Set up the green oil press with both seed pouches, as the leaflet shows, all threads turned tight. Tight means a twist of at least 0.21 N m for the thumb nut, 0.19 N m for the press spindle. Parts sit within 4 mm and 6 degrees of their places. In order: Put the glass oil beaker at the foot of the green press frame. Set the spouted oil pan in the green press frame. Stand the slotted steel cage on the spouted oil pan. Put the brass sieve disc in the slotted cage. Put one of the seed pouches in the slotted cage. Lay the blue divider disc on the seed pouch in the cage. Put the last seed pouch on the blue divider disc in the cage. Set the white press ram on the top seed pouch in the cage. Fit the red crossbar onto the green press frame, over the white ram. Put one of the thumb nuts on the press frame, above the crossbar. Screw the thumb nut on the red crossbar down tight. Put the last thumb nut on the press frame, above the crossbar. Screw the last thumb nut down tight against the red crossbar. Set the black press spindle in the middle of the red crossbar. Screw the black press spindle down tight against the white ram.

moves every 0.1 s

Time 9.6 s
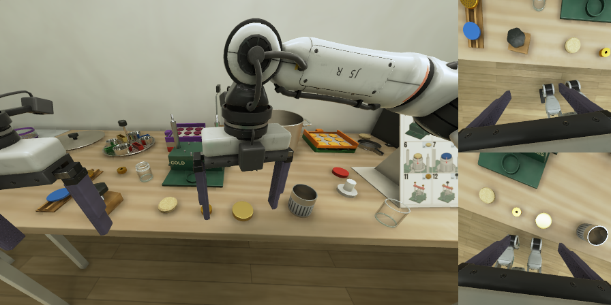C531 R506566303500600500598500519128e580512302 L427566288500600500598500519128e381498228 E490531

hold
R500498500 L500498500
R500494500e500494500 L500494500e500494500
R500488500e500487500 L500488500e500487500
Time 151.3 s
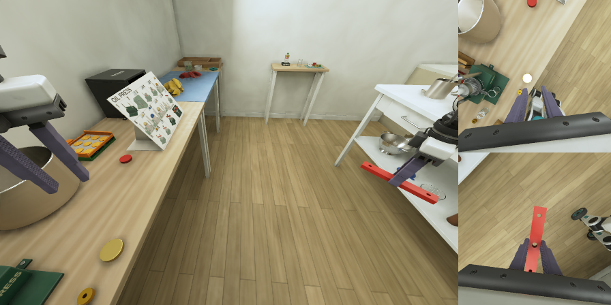C541 R636601330500600500423500437030e632532255 L425559293500600500581500558036e370519250 E500541

B456500500
B460500500
L500500500 B465500500
B471500500
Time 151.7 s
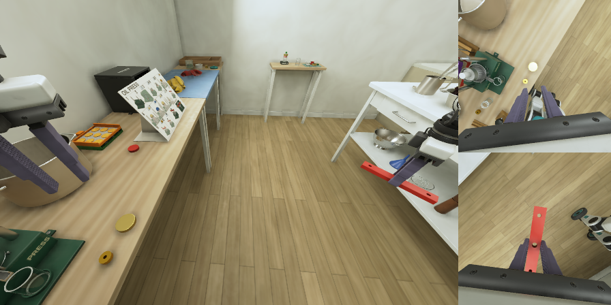C541 R636601330500600500423500437030e632532253 L425559293500600500581500558036e370519248 E500541

B478500500
B484500500
B490500500
hold
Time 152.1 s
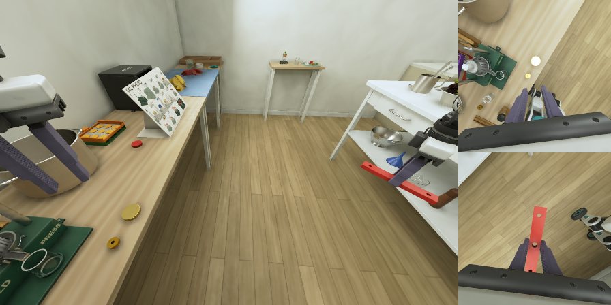C541 R636601330500600500423500437030e632532255 L425559293500600500581500558036e370519250 E500541

B499500503
B500500508
B500500515
B500500522
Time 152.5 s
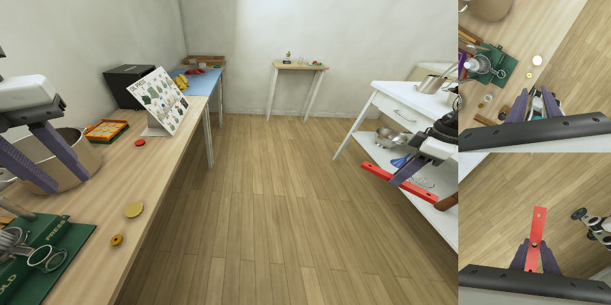C541 R636601330500600500423500437030e632532256 L425559293500600500581500558036e370519248 E500541

R499499500 B500500528
R499499501 L499500500 B500500534
B499500540
L499500499 B499500546
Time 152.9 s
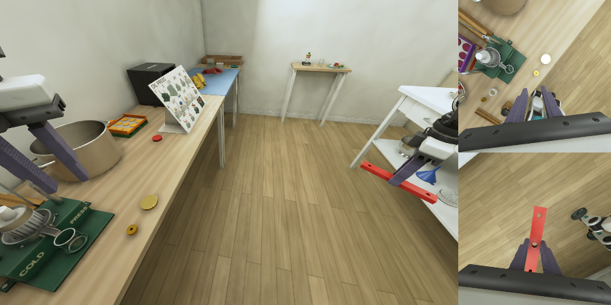C541 R636602330500600500423500437030e631532257 L425559293500600500581500558036e369519247 E500541

B500500551
R499499500 B500500556
R499499501 B500500560
L499500499500499500500 B500500565
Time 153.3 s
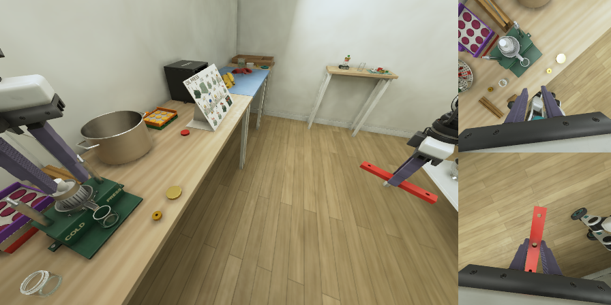C541 R636602330500600500423500437030e631532258 L425559293500600500581500558036e369519246 E500541

B500500569
B500500572
B500500575
B500500578
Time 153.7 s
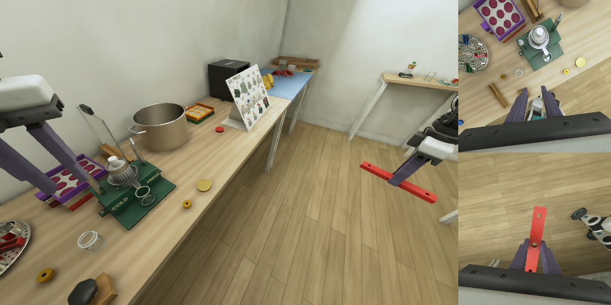C541 R636601330500600500423500437030e632532255 L424559293500600500581500559036e370519249 E500541

R499499500 B500500580
B500500581
B500500582
B500500583
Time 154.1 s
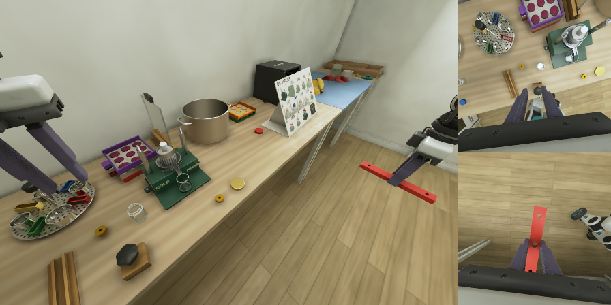C541 R636602330500600500423500437030e632532255 L424559293500600500581500559036e370519249 E500541

R500498500 B500500583
B500500583
B500500582
B500500580
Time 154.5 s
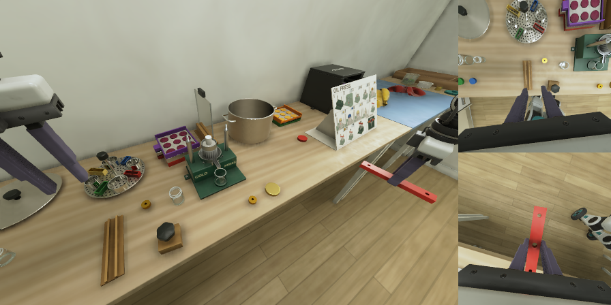C541 R636601330500600500423500437030e632532255 L424559293500600500581500559036e370519249 E500541

B500500577
B500500575
B500500573
B500500569
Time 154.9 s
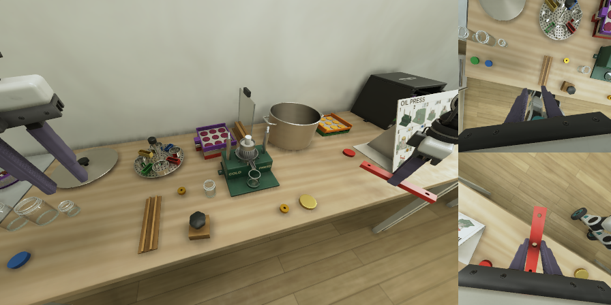C541 R636601330500600500423500437030e632532255 L424559293500600500581500559036e370519249 E500541

R500499499 B500500565
L500500500 B500500561
B500500556
B500500551
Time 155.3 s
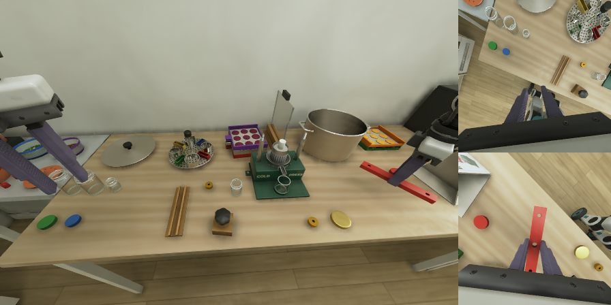C541 R636601330500600500423500437030e632532255 L424559293500600500581500559036e370519249 E500541

B500500546
B500500540
R501499499 L501500500 B500500534
B500500528
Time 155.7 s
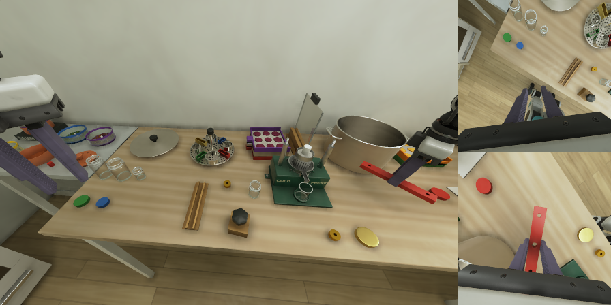C541 R636601330500600500423500437030e632532255 L425559293500600500581500559036e370519249 E500541

B500500522
B500500515
R500499499 L500500500500501500500 B500500509
R501499499
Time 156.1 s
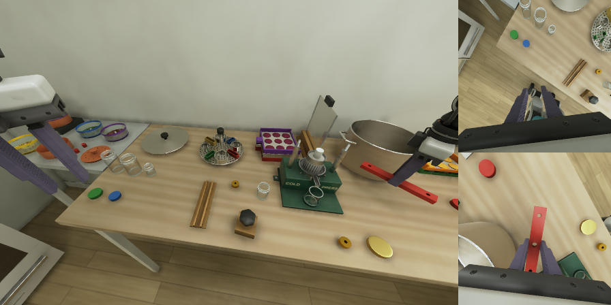C541 R636601330500600500423500437030e632532255 L425559293500600500581500559036e370519249 E500541

hold
hold
hold
R494491506500497500500
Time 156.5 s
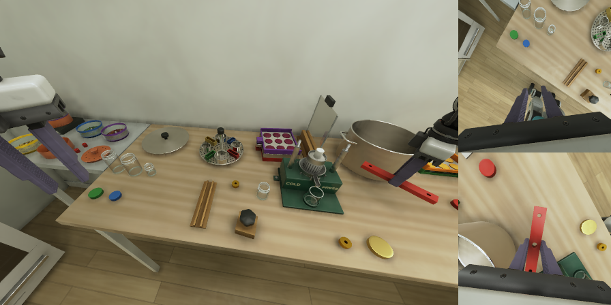C541 R637601330500600500423500437030e632532255 L425559293500600500581500558036e370519249 E500541

R487483512500494500500
R481475518500491500500
R478470521500489500500
R475466524500487500500
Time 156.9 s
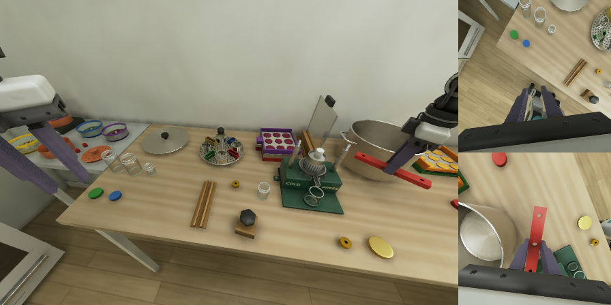C541 R629592337500600500431500427030e628529262 L425559293500600500581500558036e370519249 E500541

R473465525500486499500
R469466524500486499500
R465468522501486500500
R460472517501486500500
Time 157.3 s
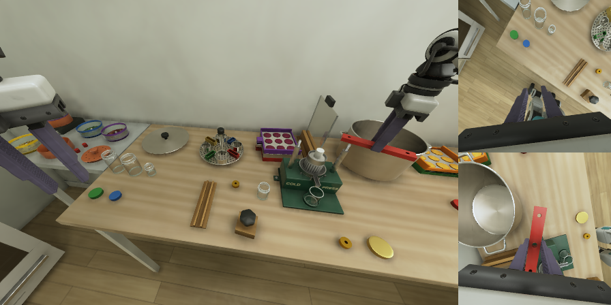C541 R617579346500600500446500416030e619522273 L425559293500600500581500558036e370519249 E500541

R456476512500486500500
R453481506500486500500
R452487501500486500500e488490508
R455492497500487501500e491492506
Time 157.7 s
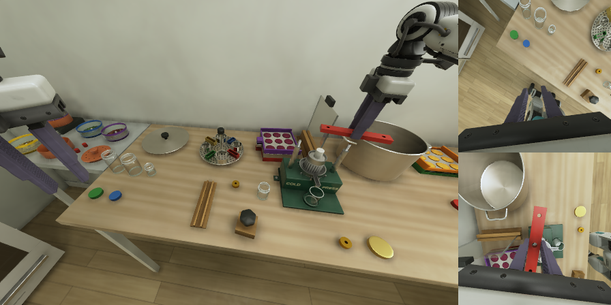C541 R595569350501600500469500405030e612518279 L425559293500600500581500558036e370519249 E500541

R460495495500489501500e493494504
R466498494500491500500
R472500494500493500500
R478500495500494501500
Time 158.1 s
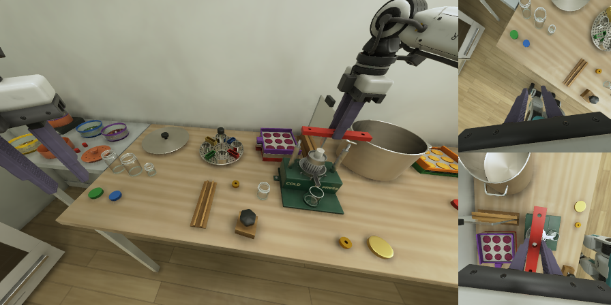C541 R579568348501600501483501402030e609516280 L425559293500600500581500558036e370519249 E500541

R484500496500495501500
R492499498
R498499499
hold
hold
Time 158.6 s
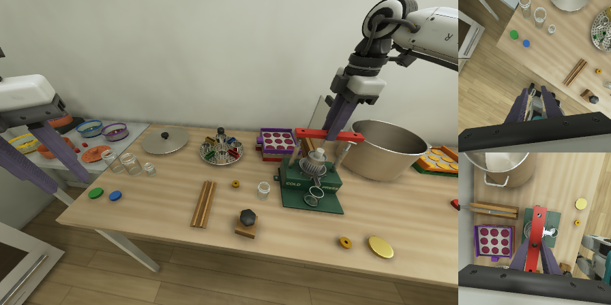C541 R575568347500600500487500401030e609516281 L425559293500600500581500558036e370519249 E500541

hold
R501503500
R502507500
R502509500
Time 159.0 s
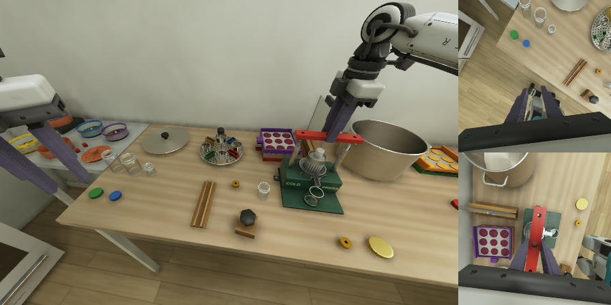C541 R576571347500600500487500401030e609517281 L425559293500600500581500558036e370519249 E500541

R501508501
R500507500
R500506500
R500505500
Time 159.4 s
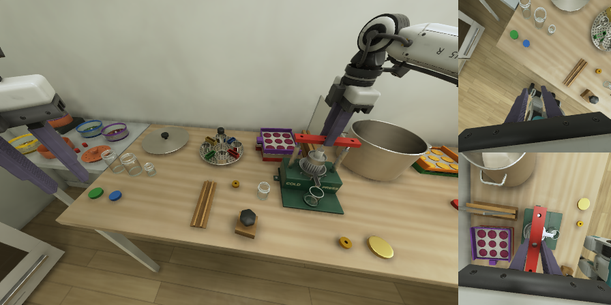C541 R576574347500600501487500401030e610518281 L425559293500600500581500558036e370519249 E500541

R500504500
hold
hold
hold
R500502500
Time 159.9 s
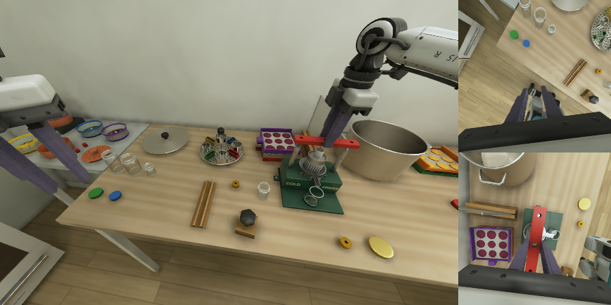C541 R576575347500600500487500401030e610519281 L425559293500600500581500558036e370519249 E500541

R500506500
R500507499
R500506499
R500505500
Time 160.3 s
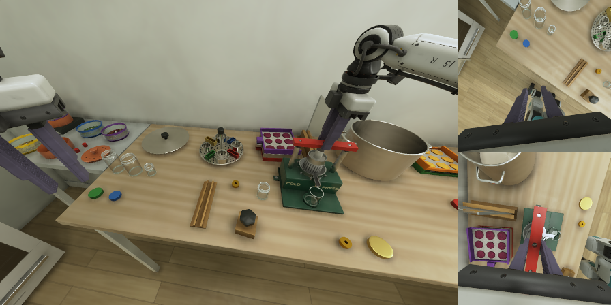C541 R576578347500600501487501401030e611520280 L425559293500600500581500558036e370519249 E500541

R500505500
R500504500
R500503500
hold
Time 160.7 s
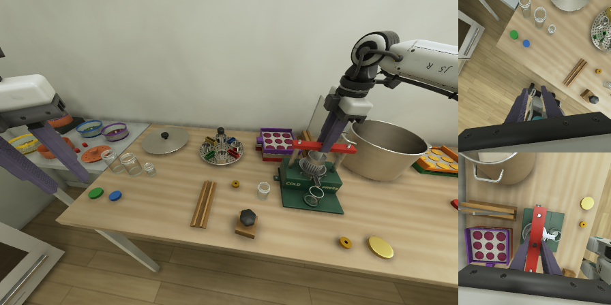C541 R576580347500600500487500401030e611521281 L425559293500600500581500558036e370519249 E500541

hold
R500501500500499500514
hold
hold
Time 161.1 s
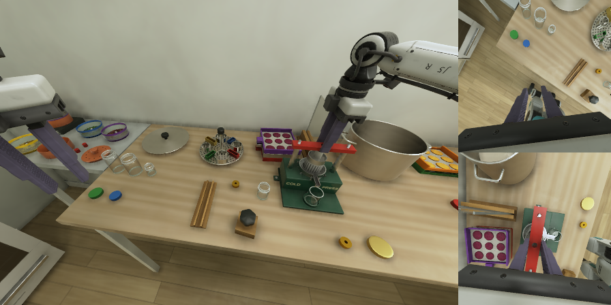C541 R576580347500600501488501401030e611521281 L425559293500600500581500558036e370519249 E500541

hold
R500500499
hold
R500498500
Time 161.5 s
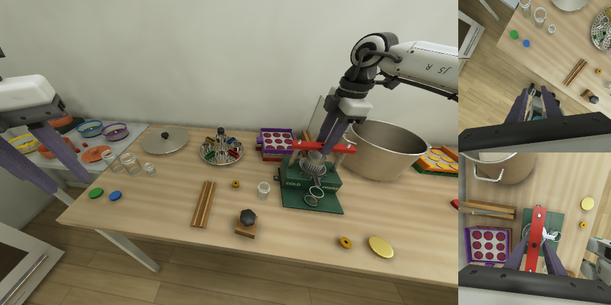C541 R576581347500600500488500401044e611521281 L425559293500600500581500558036e370519249 E500541

R500489500
R500480499500500500504
R501478491500497500500
R502482482499493500500
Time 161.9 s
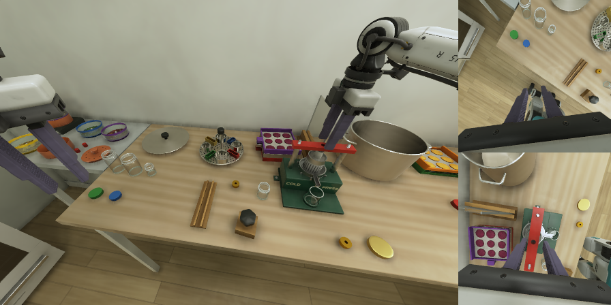C541 R576575346500600500488500401044e612519280 L425559293500600500581500558036e370519249 E500541

R505489469499488500500
R506496459500485500500
R507505455500484500500e527505469
R506513455499483500500
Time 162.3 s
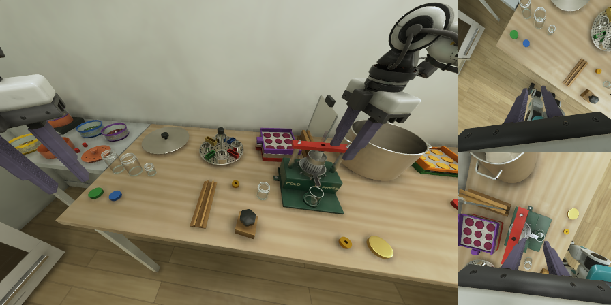C541 R578571331500600501507501400048e622520269 L425559293500600500581500558036e370519249 E500541

R506520458499483500500
R506527460499483500500
R506531463499483500500
R505533466499483500500
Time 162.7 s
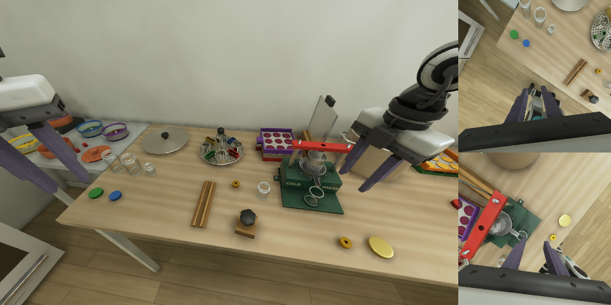C541 R582582311500600501536501407048e631527256 L425559293500600500581500558036e370519249 E500541

R504535468499483500500
R504535470499484500500
R504533474499485501500
R503529477499487501500
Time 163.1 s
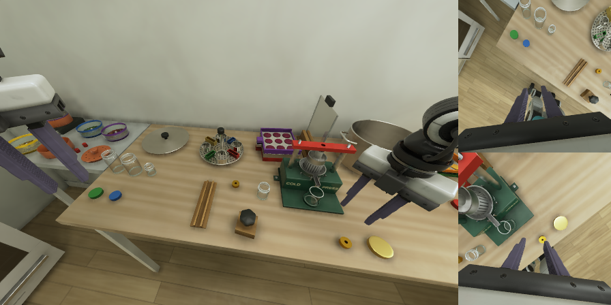C541 R584598298500600500558500419048e636534244 L425559293500600500581500558036e370519249 E500541

R502525481500489500500
R502520484500491500500
R502516487500493500500
R502512491500495500500
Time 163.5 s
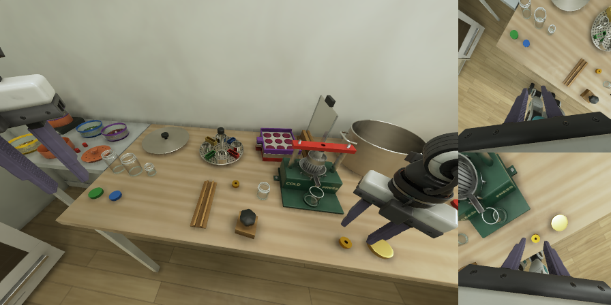C541 R585607291500600501569501428048e638537237 L425559293500600500581500558036e370519249 E500541

hold
R500501499500499500500
hold
hold
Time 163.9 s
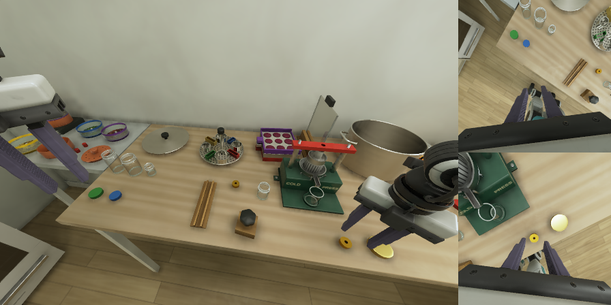C541 R585609290500600501571500430048e638537236 L425559293500600500581500558036e370519249 E500541

hold
R499510501
R498519501
R499523500
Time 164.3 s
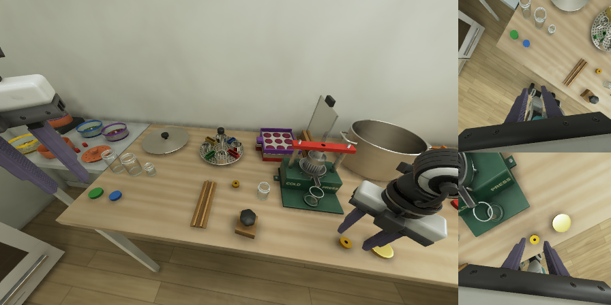C541 R584614290500600500571500430048e638538237 L425559293500600500581500558036e370519249 E500541

R499522500
R500519500
R500516500500500500500
R500513500
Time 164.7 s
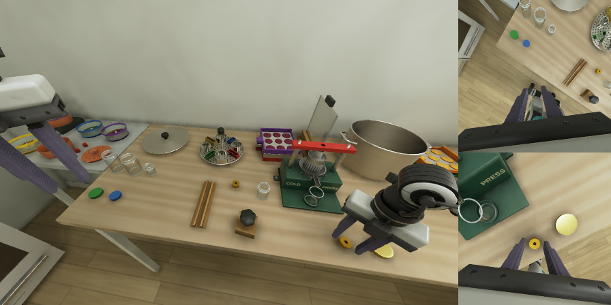C541 R584622290500600500571500430048e637539239 L425559293500600500581500558036e370519249 E500541

R500510500
R500505500
hold
R500500500
R500500500500500500474
hold
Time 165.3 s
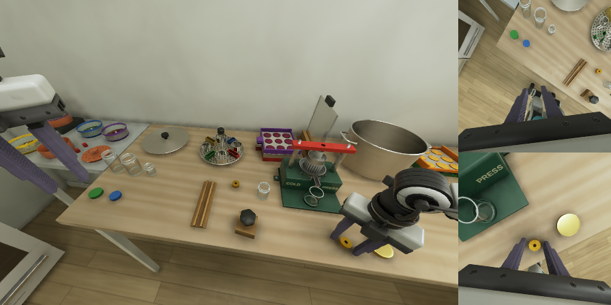C541 R584624290500600500571500430048e637539239 L425559293500600500581500558036e370519249 E500541

hold
hold
hold
hold
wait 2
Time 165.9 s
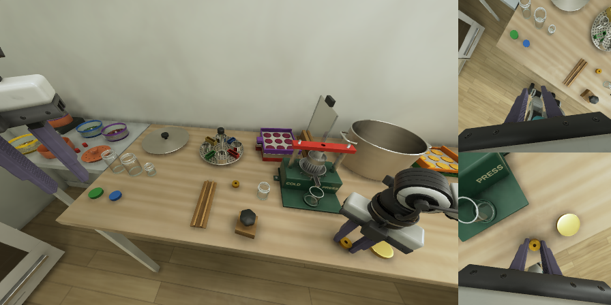C541 R584624290500600500571500430029e637539239 L425559293500600500581500558036e370519249 E500541

R500489500
R500478500
R499468501
R499462503
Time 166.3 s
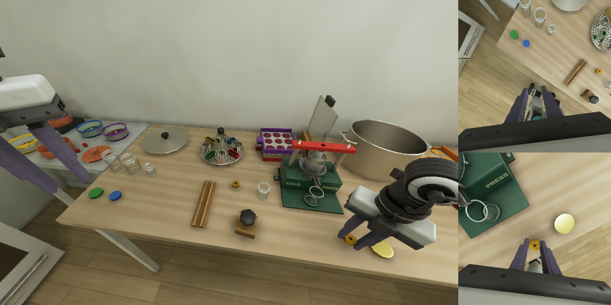C541 R584618290500600500571500430029e638538238 L425559293500600500581500558036e370519249 E500541

R496458510500497500500e497488509
R492458519500495500500
R489462528499494500500
R487467533499493500500
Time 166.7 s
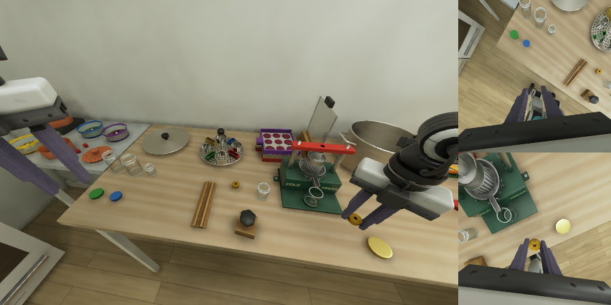C541 R581598298500600500576500434029e636534246 L425560293500600500581500558036e370519249 E500541

R485471537500493500500e485483537
R484473539501493500500e482481536
R484475540501493500500e479484536
R484477541501493500500e477486535
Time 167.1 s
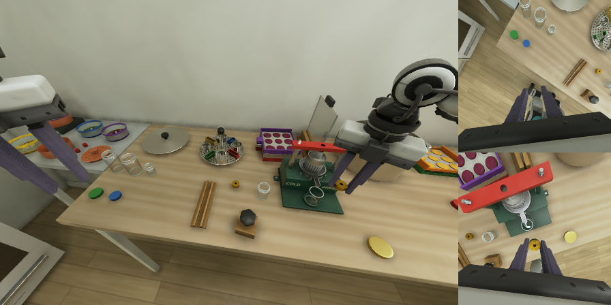C541 R574585315500600499582500443029e627526262 L425559293500600500581500558036e370519249 E500541

R484478541501494500500e475486533
R483477541501494500500e473486531
R484477540501493500500e471487529
R485478539501493500500e470489527
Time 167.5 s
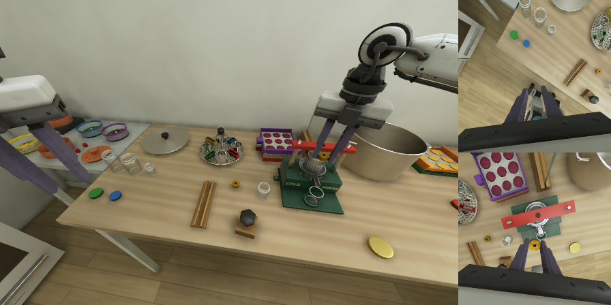C541 R567575332500600499588500452029e615519277 L425559293500600500581500558036e370519249 E500541

R486480536501494500500e470490524
R487483531501495499500e471491520
R490486526501496499500e474492516
R492488522501497500500
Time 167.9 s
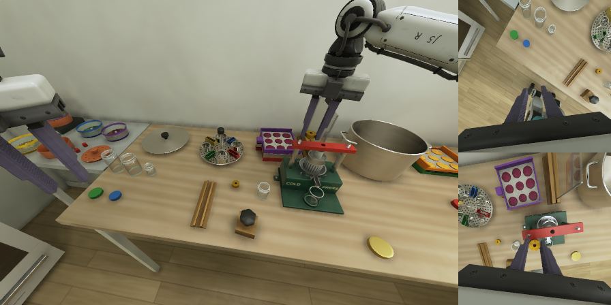C541 R561567346500600499591500459029e602515286 L425559293500600500581500558036e370519249 E500541

R494490518501498500500
R495493513501498500500
R497496507
hold
